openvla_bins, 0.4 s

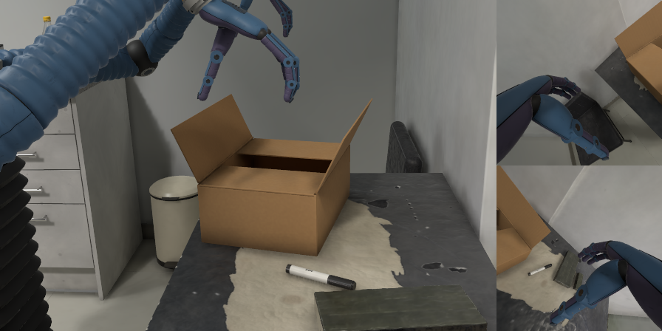R -5 -115 957, 4 95 32, 99 0 -13, 116, tips 15 -27 139, 23 111 142, 6 111 142, -11 111 137. L 31 -356 1611, 4 95 32, -99 0 13, 116, tips 15 27 139, 23 -111 142, 6 -111 142, -10 -112 137. Camera 556, -4 -95 -32

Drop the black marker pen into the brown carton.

136 138 133 127 123 127 247 128 133 130 128 122 128 128 122 128 128 122 128 128 128 128 128 128 128 255 128 128 128 128 128 128 128 128 128 128 128 128
